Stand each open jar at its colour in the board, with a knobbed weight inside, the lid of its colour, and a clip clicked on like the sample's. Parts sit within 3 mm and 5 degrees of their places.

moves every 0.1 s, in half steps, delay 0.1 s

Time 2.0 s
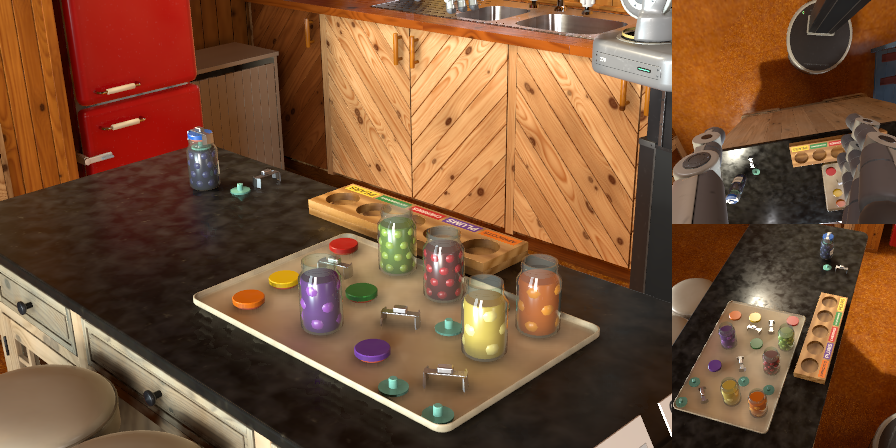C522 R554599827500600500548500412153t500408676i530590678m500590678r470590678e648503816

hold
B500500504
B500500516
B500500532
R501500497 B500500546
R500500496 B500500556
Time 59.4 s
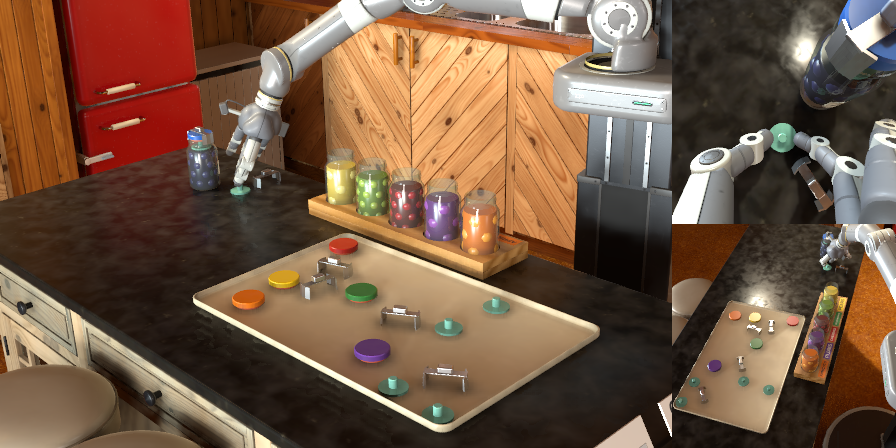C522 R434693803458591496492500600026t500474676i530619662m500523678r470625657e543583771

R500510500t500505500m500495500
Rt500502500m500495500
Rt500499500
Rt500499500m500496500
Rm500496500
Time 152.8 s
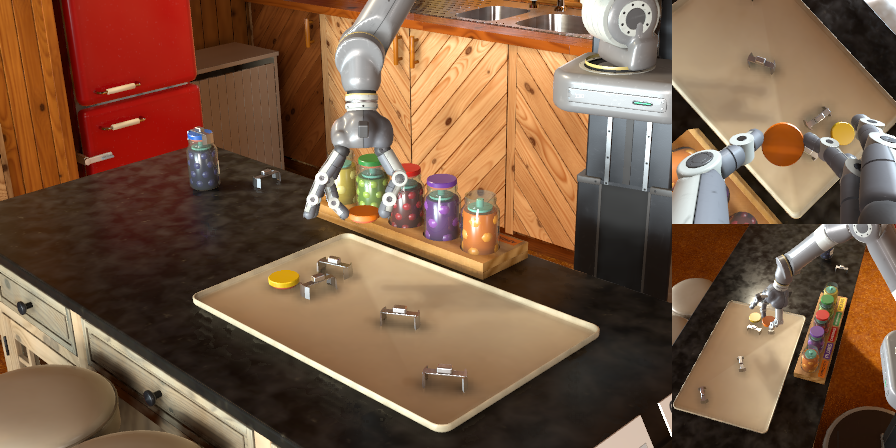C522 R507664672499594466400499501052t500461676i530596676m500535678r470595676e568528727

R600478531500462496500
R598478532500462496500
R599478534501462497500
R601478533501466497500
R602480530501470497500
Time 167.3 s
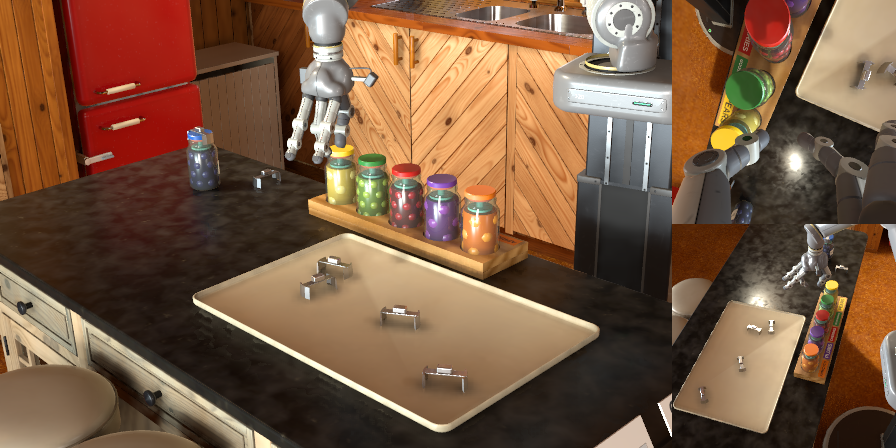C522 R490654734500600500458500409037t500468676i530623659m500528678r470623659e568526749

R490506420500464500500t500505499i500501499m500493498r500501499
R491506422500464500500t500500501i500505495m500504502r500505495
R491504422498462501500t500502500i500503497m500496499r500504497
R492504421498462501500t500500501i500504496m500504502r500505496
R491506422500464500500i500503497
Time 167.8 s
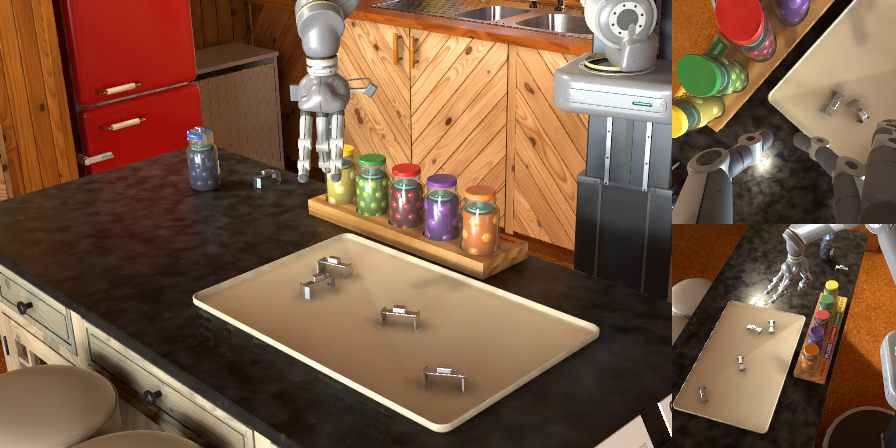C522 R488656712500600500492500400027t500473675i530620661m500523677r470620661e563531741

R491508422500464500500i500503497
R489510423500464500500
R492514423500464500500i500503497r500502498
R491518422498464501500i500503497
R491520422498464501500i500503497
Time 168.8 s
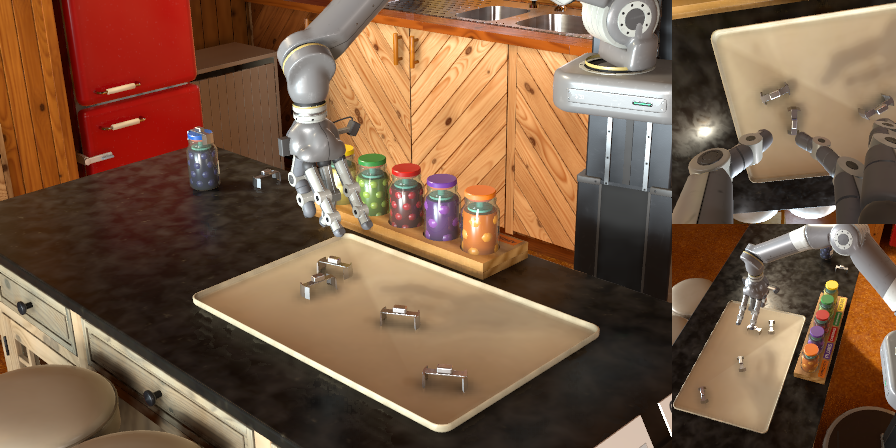C522 R482667670501600501555500417030t500472676i530618663m500525678r470623659e552551721

R496560474i500505496
R498552485i500505496
R499538494499500503500i500504497
R500518500
hold
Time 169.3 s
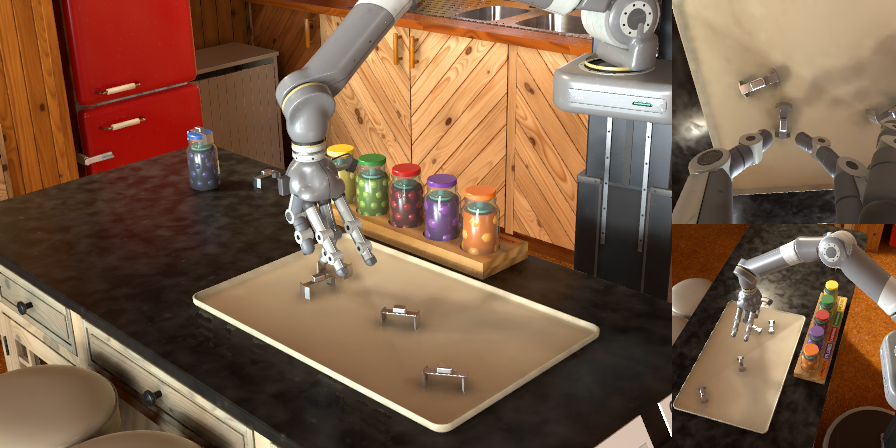C522 R482681663501600500558500419030t500472676i530623658m500525678r470623659e548562715

R500500500
hold
hold
hold
R502508499t500504500m500495500r500502498e494508506
R503520501
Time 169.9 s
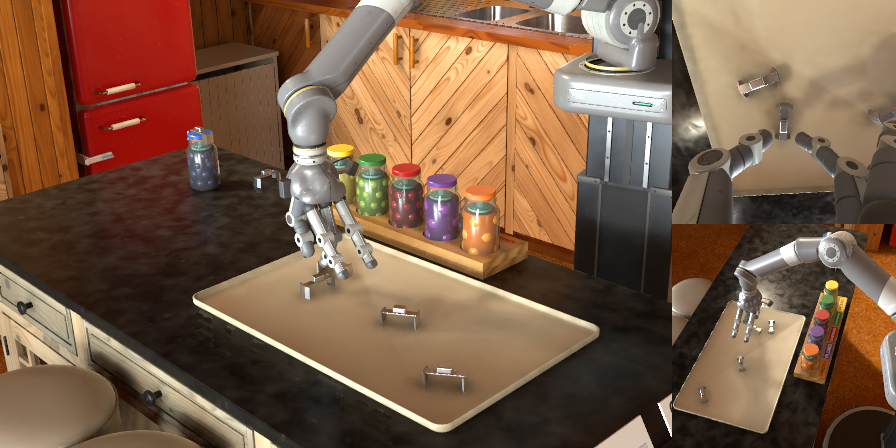C522 R482682663500600500558500419030t500473676i530624658m500525678r470623659e548562715

R501536502t500504500m500494500
R501544502500498500500t500504500m500494500
R502538499t500504500m500494500
R500524500t500504501m500494500
R500510500t500504500m500494499
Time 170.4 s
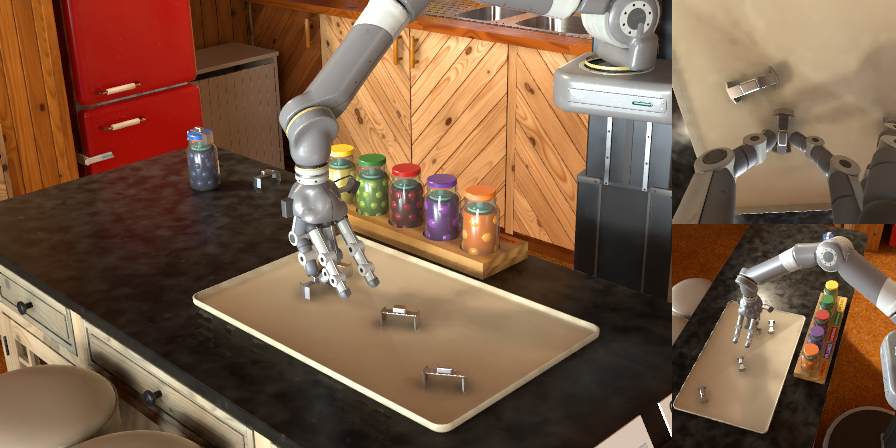C522 R482691663500600500559500419016t500478676i530624658m500517678r470622659e546568715

Rt500505500m500494500
Rt500501499m500498499
Rt500504498i500499500m500494497r500501499
Rt500506497i500495504m500489495r500497502
Rt500508497i500492507m500488495r500493506
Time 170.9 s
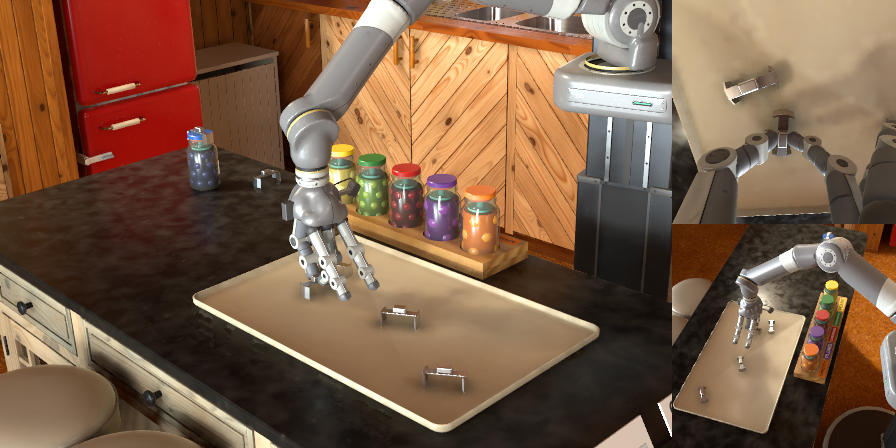C522 R482692663500600500559500419011t500480676i530622660m500514678r470621660e546569715

Ri500492506r500492506
Ri500494504r500494505
Ri500495504r500495504
Ri500493504r500494504
R500498500t500509497i500494504m500486494r500497502
R500484500t500515494i500497502m500477489r500500499
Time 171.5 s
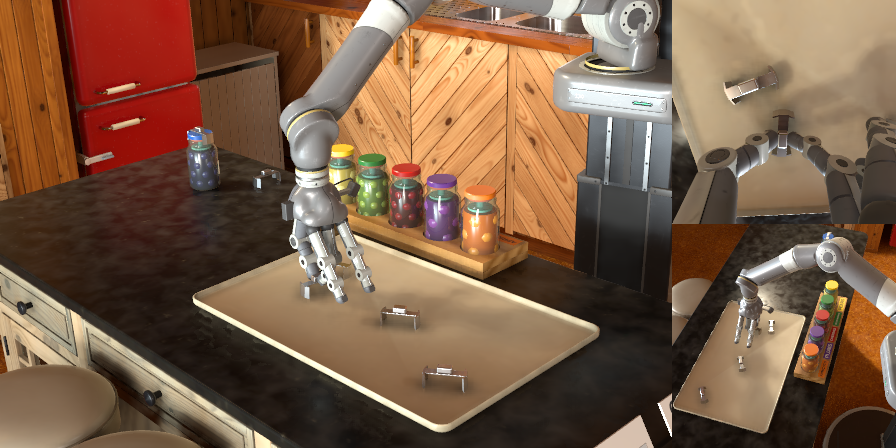C522 R482692663500600500559500419009t500481675i530610669m500513678r470610669e546569715

R502466503t500518492i500496502m500473486r500503498
R503446517500502500500m500472486
R503436533500506500500
R505432555500514500500t500517493i500496502r500503498
R509436574499524498500i500495502
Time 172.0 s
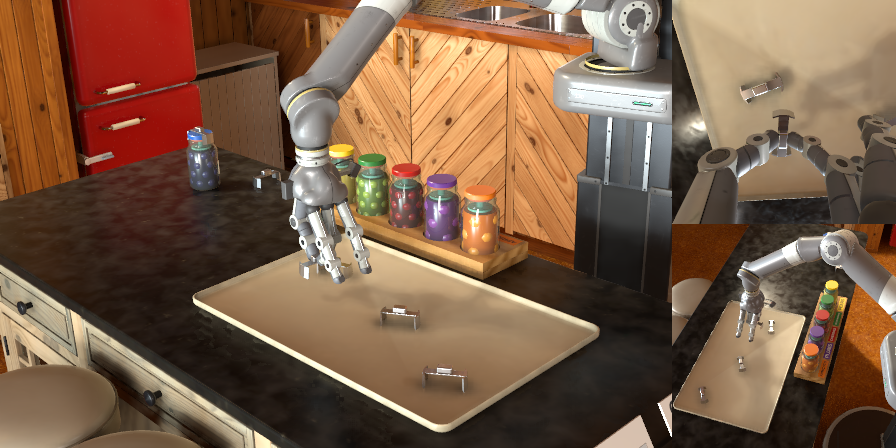C522 R482682667500600500557500418008t500482675i530603673m500513678r470606672e548560719

R510448580501532497500
R508460577501536497500i500496502
R508468572502538499500i500496502r500502499
R508472572502538499500
R509474574500538500500
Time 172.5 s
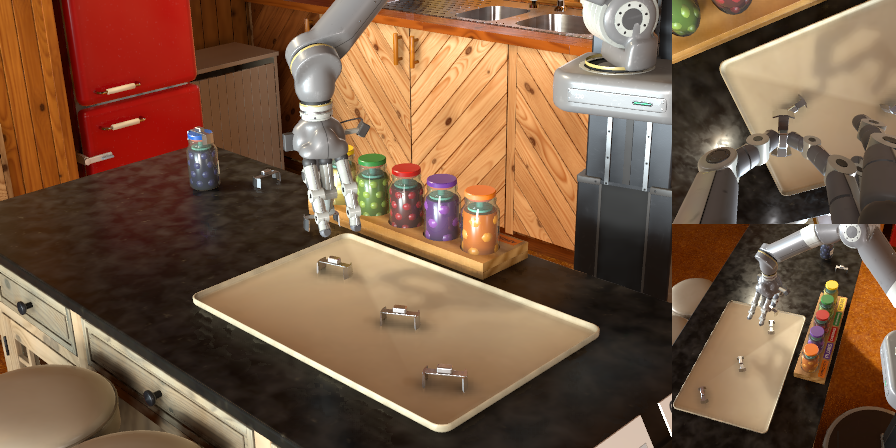C522 R485668687500600500531500405008t500482675i530597676m500513678r470606672e554544730

R507474575500538500500
R508476572501538497500
R508476572501538497500
R509476574502536499500
R509476574500536500500
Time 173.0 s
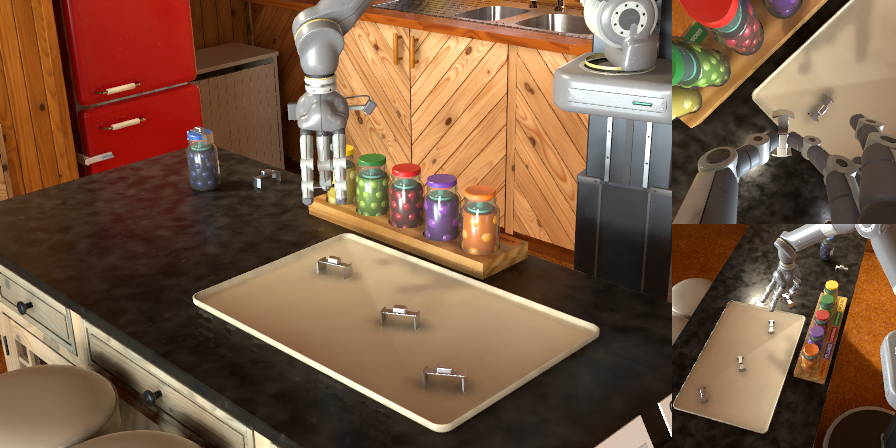C522 R487661707500600500494500400008t500482675i530595677m500513678r470608670e560534739

R509476574500538500500
R509476574502538499500
R509476574502538499500
R508476572502538499500
R507476575500538500500e520484530
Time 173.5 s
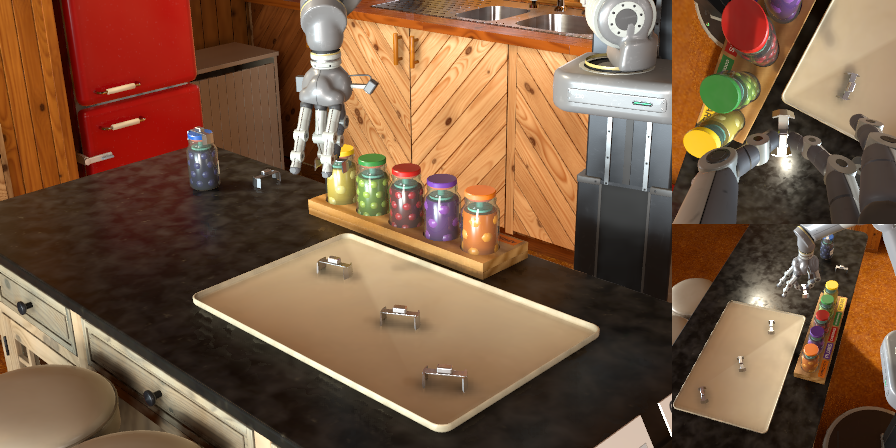C522 R490655728500600500459500409008t500482675i530595677m500513678r470608670e567527746

R507476575500536500500
R511476584499536498500
R512478591499534498500
R511492589502524499500
R508506577502512499500
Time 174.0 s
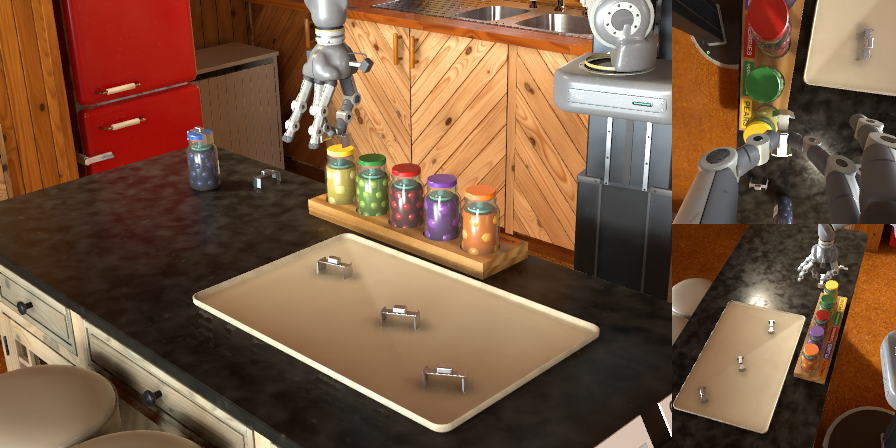C522 R492648750500600499430500429008t500482675i530595677m500513678r470608670e573523753

R504520549
R502526522
R500520504
hold
R502498499501502502500
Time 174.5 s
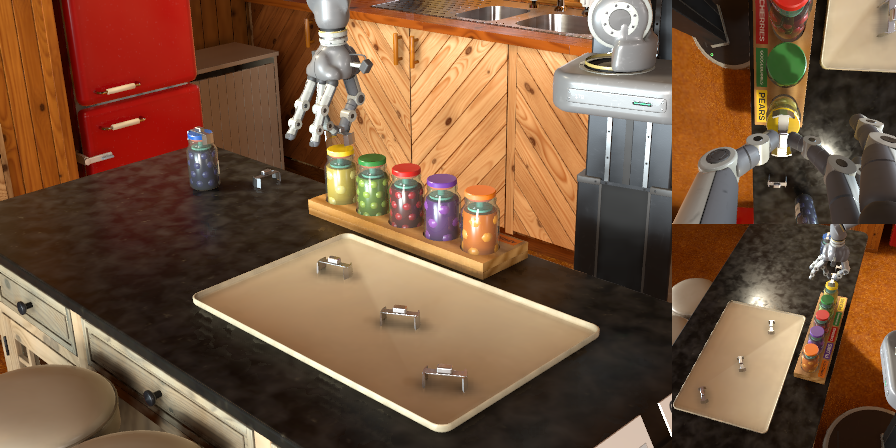C522 R493653762501600500426501432008t500482675i530595677m500513678r470608670e572524758

hold
hold
hold
hold
R500508500t500513495m500479490
R502514499t500509497m500483493
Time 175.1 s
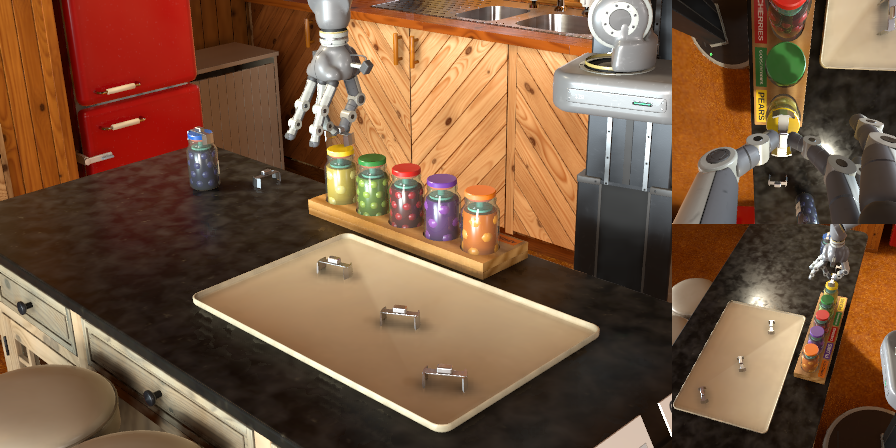C522 R493653762500600500426500433008t500482675i530595677m500513678r470608670e572524757

R500518500t500507498m500487495
R500518500t500506498m500489496
R502518499t500505498m500491496
R502520499t500504499i500501499m500492497
R500518500i500503499m500493497r500501499
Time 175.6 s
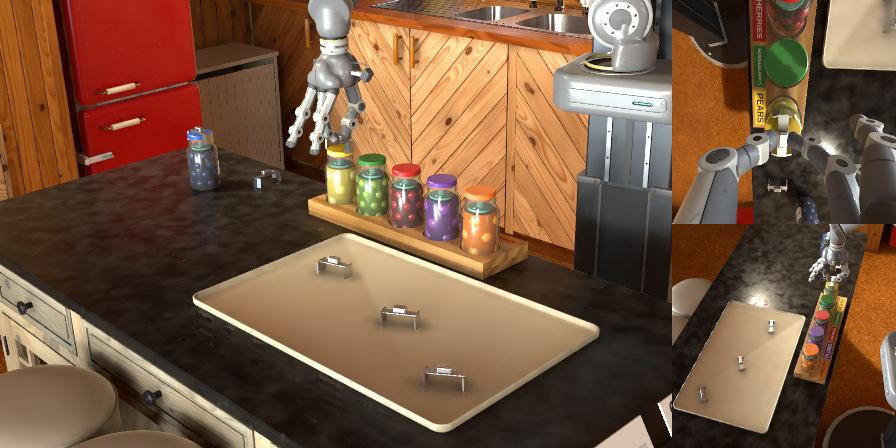C522 R493657762500600500426501433009t500481675i530595677m500513678r470608670e570526758

R499514498t500503499i500505497m500494498r500503498
R500508500i500507497
R500502500i500507496m500495498
Rt500503499i500507497r500503497
Rt500502499i500506496m500495498r500504497
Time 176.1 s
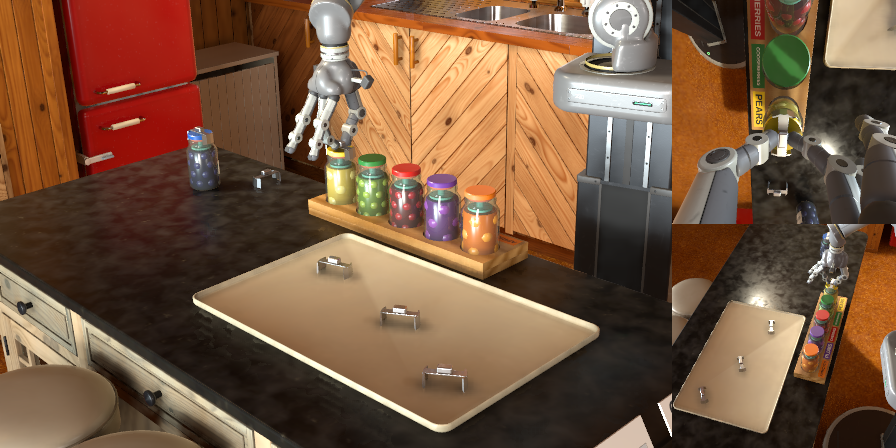C522 R493660762500600500426500433010t500481676i530601673m500514678r470611668e568527758

Ri500505497
Ri500504497r500506496
hold
hold
Rt500501500m500498499r500501500
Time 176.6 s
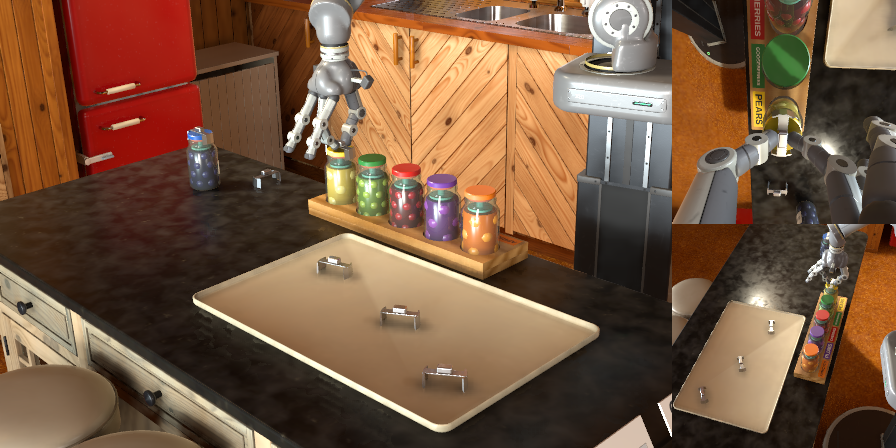C522 R493660762500600500426500433010t500480676i530608669m500514678r470615666e568527758

Rt500501500i500499501m500500501r500498502
Rt500498500m500502500
Rt500497500m500503500
Rt500496500m500504500
Rt500494500i500504497m500508500r500503498
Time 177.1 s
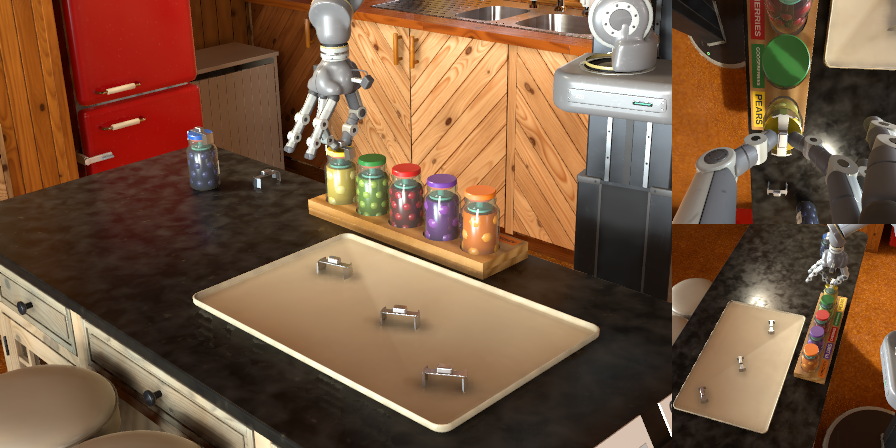C522 R493660762500600500426500433014t500479675i530608669m500515678r470613667e568527758

Rt500493500i500510493m500509500r500507494
Rt500493500i500513491m500509500r500509493
Ri500511491r500508493
Rt500500501i500508493m500502500r500507494
Rt500503500i500502498m500496499r500502499
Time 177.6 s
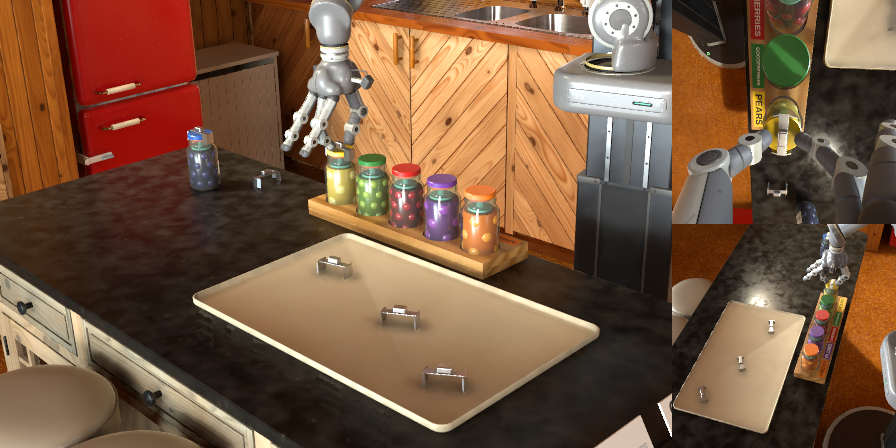C522 R493660762500600500426500433030t500471675i530621660m500525678r470622660e568527758

Ri500501499m500495499r500496503
Rt500503499i500499500m500495499
Ri500499501r500495504
Ri500499500
Ri500501499r500503498
